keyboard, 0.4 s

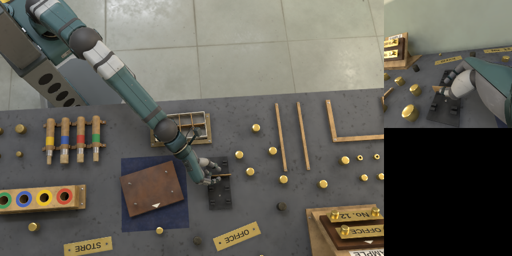R 94 1158 164, 80 60 -3, -5 1 -100, 6, tips 15 32 124, 15 62 125, 6 43 74. Base. Camera 1207, 1 96 27, 100 -1 0

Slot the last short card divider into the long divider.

> f11 s1 x1
